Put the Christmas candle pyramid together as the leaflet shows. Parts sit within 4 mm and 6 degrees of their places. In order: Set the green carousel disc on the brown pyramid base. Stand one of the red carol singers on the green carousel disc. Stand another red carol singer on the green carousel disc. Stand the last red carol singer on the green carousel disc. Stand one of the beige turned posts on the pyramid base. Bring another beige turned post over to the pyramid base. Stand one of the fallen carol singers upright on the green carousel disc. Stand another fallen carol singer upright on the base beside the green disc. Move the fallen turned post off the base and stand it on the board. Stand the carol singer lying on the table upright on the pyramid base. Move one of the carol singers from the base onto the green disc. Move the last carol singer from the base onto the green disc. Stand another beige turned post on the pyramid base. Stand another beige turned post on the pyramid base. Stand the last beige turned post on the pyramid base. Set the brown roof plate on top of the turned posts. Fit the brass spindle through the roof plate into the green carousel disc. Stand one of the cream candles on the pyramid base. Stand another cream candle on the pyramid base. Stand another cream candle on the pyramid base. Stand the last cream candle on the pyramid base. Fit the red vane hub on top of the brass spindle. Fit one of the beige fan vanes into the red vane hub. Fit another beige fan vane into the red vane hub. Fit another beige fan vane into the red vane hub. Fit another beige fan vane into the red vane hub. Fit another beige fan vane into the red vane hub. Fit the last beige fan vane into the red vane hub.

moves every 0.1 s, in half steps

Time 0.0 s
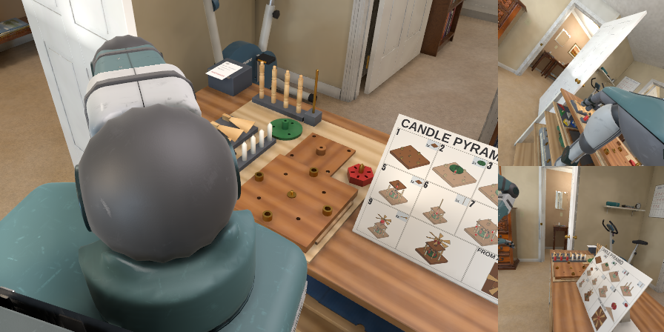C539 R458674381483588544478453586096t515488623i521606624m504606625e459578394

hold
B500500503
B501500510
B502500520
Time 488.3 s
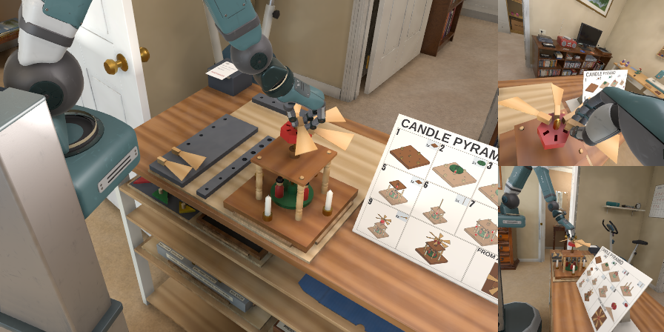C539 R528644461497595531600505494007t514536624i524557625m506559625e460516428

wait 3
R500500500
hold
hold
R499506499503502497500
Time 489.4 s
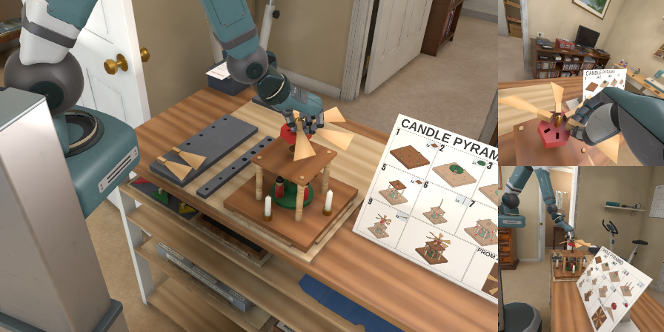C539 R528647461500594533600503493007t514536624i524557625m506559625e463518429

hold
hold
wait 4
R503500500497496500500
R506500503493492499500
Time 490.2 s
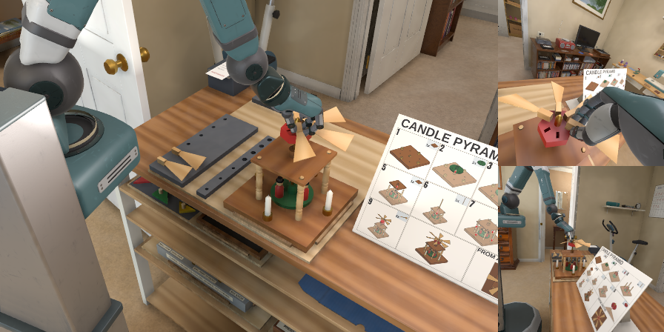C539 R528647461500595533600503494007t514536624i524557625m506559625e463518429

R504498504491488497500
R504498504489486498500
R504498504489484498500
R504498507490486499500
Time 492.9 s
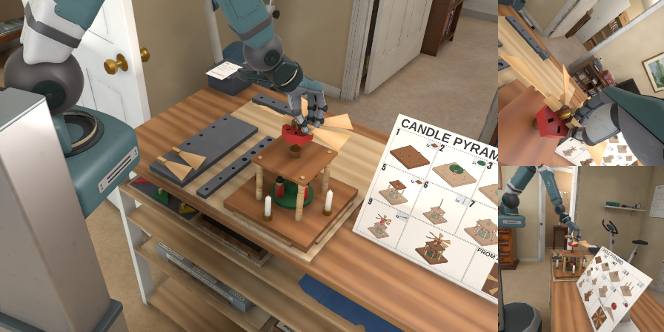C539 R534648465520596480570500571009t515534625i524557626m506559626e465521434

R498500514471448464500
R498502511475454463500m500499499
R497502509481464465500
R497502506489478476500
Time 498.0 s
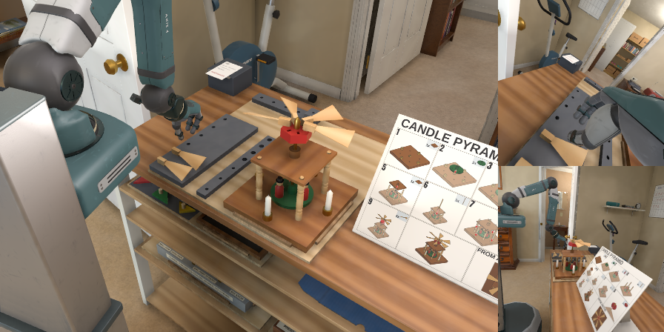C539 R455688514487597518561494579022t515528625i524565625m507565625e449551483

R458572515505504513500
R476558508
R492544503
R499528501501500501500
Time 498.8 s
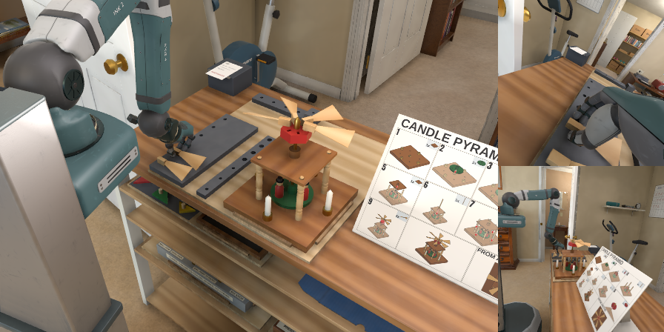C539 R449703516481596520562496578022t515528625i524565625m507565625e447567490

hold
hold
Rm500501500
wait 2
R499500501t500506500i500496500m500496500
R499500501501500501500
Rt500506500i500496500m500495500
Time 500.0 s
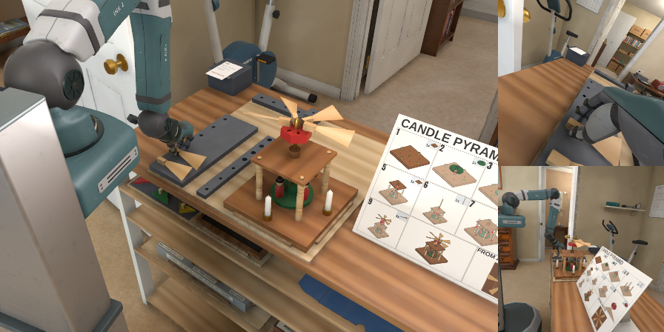C539 R449703516481596521563495578009t515534625i524558626m507558626e447567490

Rt501510496i499496498m499497498
Rt502517494i498494498m499495497
Ri499493498m499493497
R500500500
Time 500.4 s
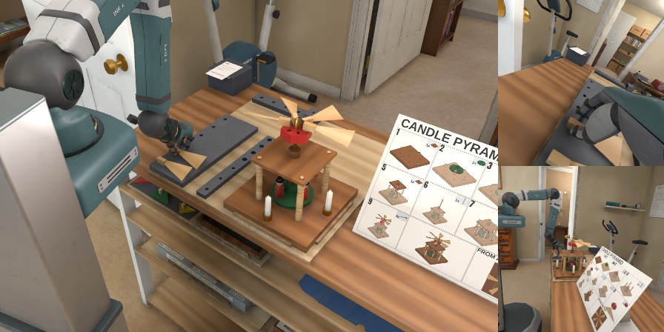C539 R449703516481596521563496578007t515537624i524559626m506559625e447567490

Ri499492497
Rt501512496i499493498m500494498
Rt501510497i499495498m500495498
hold
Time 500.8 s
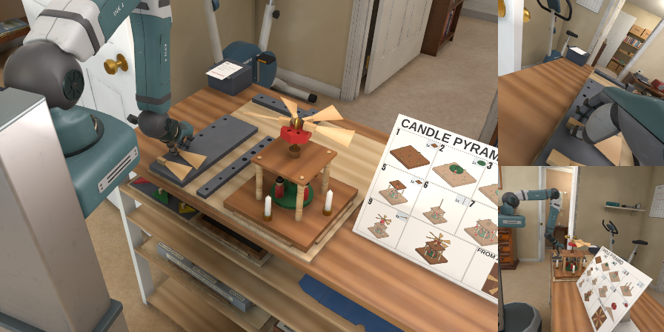C539 R449703516481596521563496578007t515536624i524559625m507559625e447567490

hold
R500488500
R500474500
R500460500
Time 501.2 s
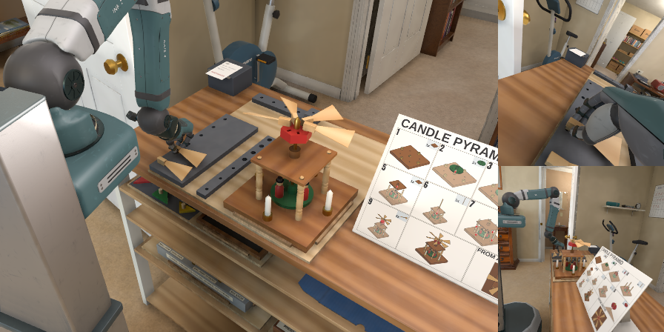C539 R449699516481596521563495578007t515536624i524559625m507559625e447564490

R501448499500502500500
R514430491499504501500
R528414482500508500500
R542404473500512500500t501511496
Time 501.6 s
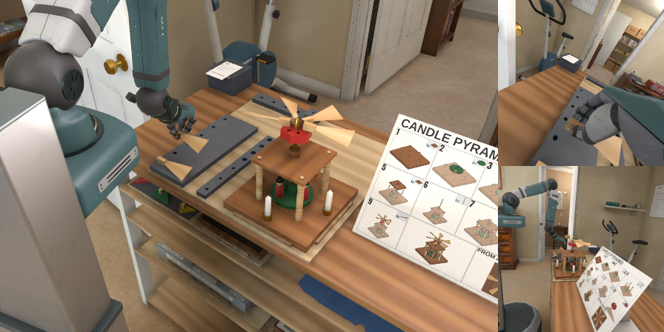C539 R453684514482596522566496575007t515536624i524559625m507559625e447550483

R551404469500516500500
R557404466497518500500t501513496i499494498m499494498
R560406466497518500500t501514495i498493498m499493497
R563408463499518499500t502515495
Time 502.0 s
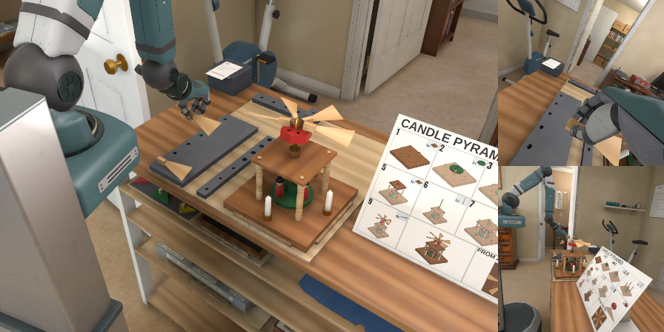C539 R464664507484596523575496566007t515537624i524559625m506559625e449530467

R562410460499520499500
R567414458497520500500i499492497
R569416456497522500500
R574424451499524499500
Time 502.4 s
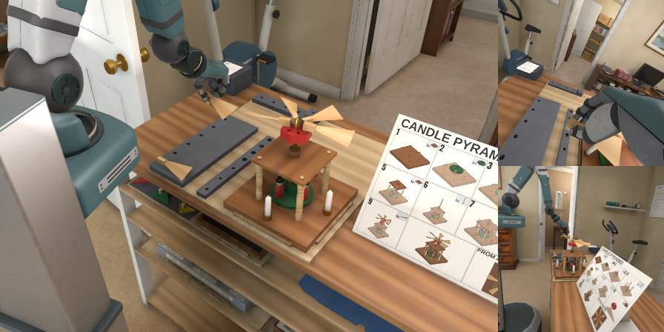C539 R477647498488596524584497555007t515537624i524559625m506559625e445516447

R579432445499524499500
R587450439497528500500
R593466434497528500500
R596478431499530499500
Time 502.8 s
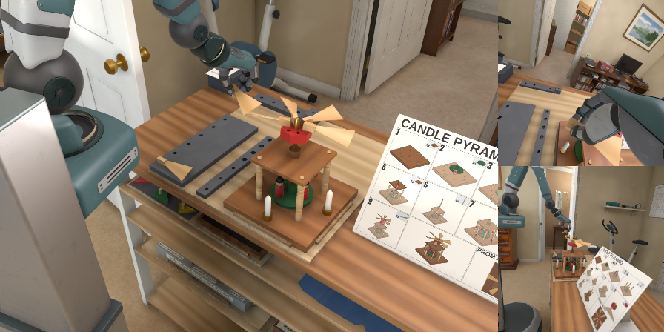C539 R495637486492596525593498537007t515537624i524558625m506559625e442510433

R597482429499530499500
R597486426499530499500
R600490426497528500500
R600500426497526500500
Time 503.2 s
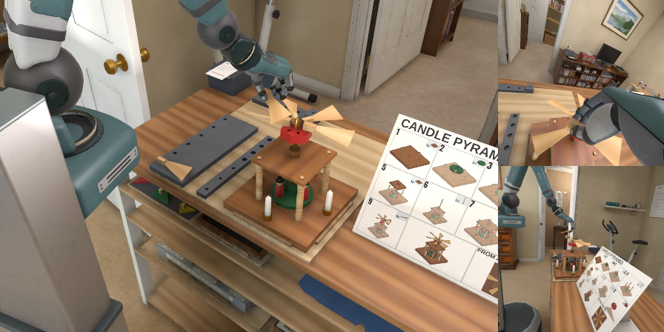C539 R514634473497597526598498518007t515537624i524558625m506559625e446510428

R594512429499524499500
R576532443499518499500
R551548460499512499500
R528544479
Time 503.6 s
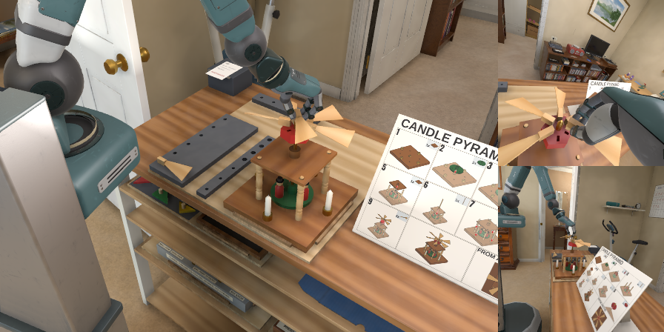C539 R527641463500597525600498506007t515537624i524558625m506559625e456514428

R512530490t501512496i499494498m500494497
R503516494t500510497i499495498m500495498
R500508497
hold
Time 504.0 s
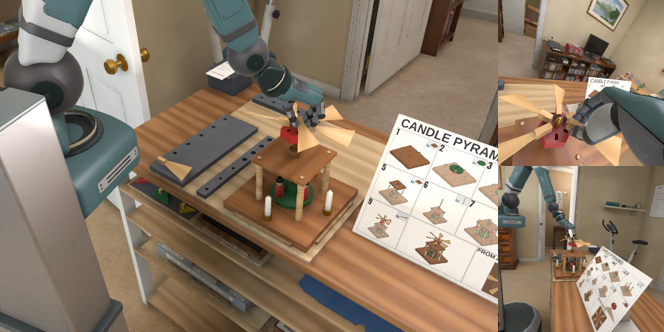C539 R528644462501597525600498506007t514536624i524558625m506559625e460517429

Rt501510497
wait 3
R500506500499500501500
R500512500499500504500
R500514500
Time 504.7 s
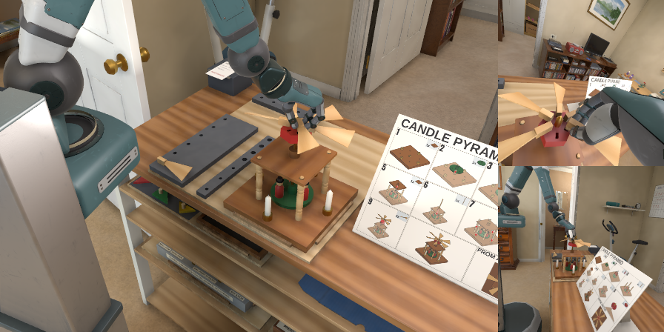C539 R528645462499597524600499506007t514536624i524558625m506559625e461517429

R500512500
R500508500
hold
R500502500
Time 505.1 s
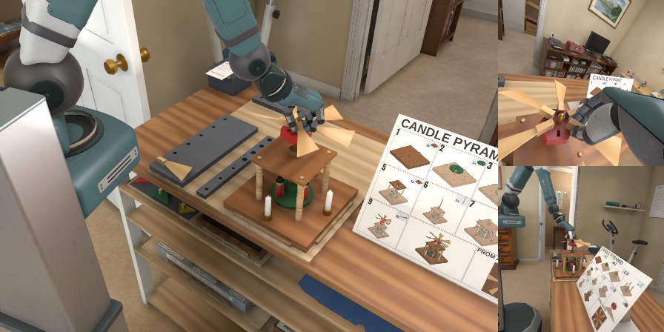C539 R528647462499597524600500506007t514536624i524558625m506559625e463518430

hold
hold
hold
hold
R500502500t501508498i499497499m500496498
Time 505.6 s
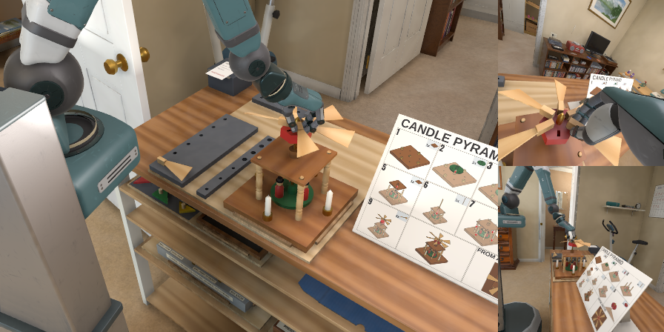C539 R528647462499597524600500506007t514536624i524558625m506559625e463518430

R500504500t501506498m500497498
R501506499t501504499i500498500m500498499
R501506499499498499500i500499500
R504504501489484498500t500504499
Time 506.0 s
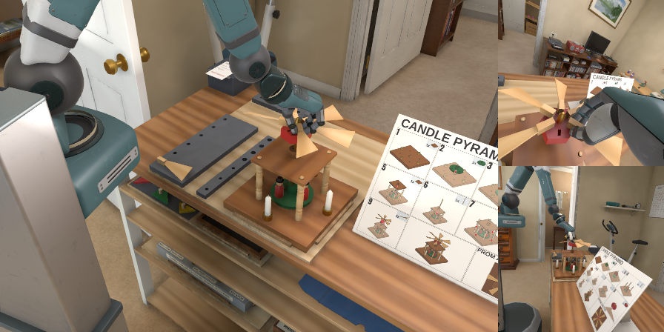C539 R528648462499597524600499506009t515535624i524559625m506559625e464519430

R509502505476468496500
R513500510467456494500
R513500512466450490500t500504499m500498499
R512500514464444485500t500503499
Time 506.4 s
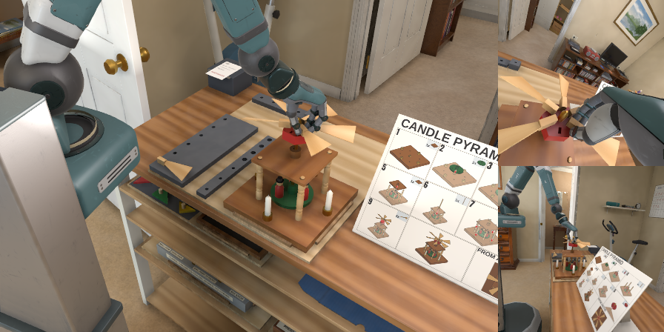C539 R530649463500600503594499534009t515535625i523559625m506559625e464520431

R510500515463442481500
R508500515464440477500m500499499
R506500517467442471500
R502500516468444467500m500499500
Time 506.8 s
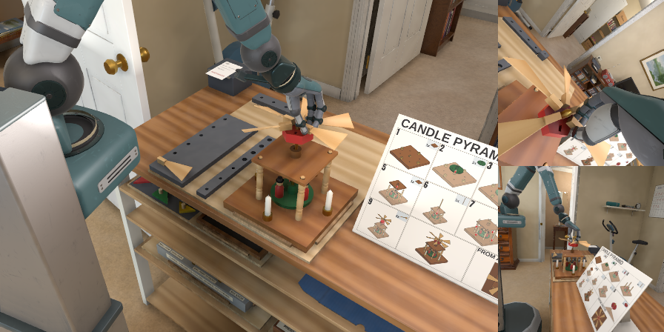C539 R533648465519596481572499570009t515535624i523559625m506559625e465520434

R500500514469446463500
R499502513473452461500
R498504511478462462500
R497504506487476476500
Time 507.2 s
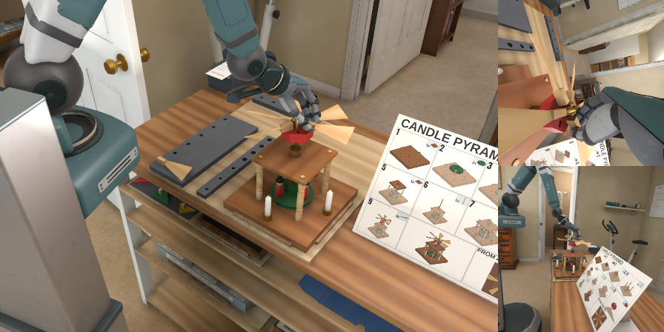C539 R534648467551582476544499590009t515535624i523559625m507559625e466522437

R499502501494490489500
hold
hold
hold
hold
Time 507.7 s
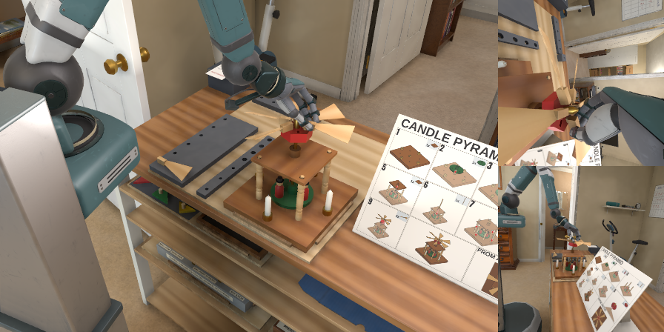C539 R534648468556579476540499592009t515535624i523559625m506559625e466523437

hold
Rt500501500i500499500
Rt501500500i500500499m500499500
R500500500t500498500i500502500m500502500
Rt500496500i500504500m500505500
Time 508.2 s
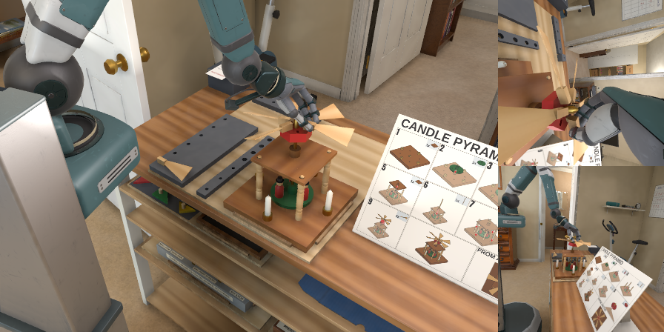C539 R534648468556579476540499592012t515533625i523560625m507560625e466523437

hold
Rm500502500
hold
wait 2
R500498500
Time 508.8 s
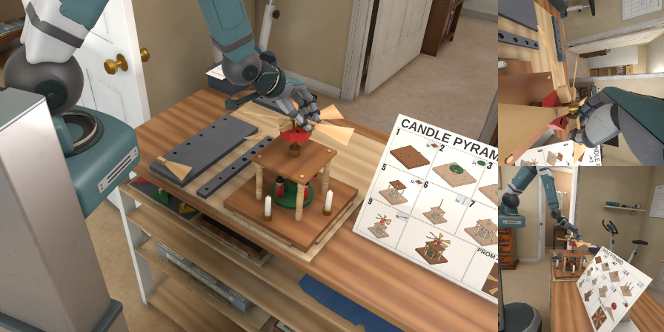C539 R534648468556579476540499592017t515531625i523563625m506563625e466523437

R500496500
R500496500
hold
R500498500
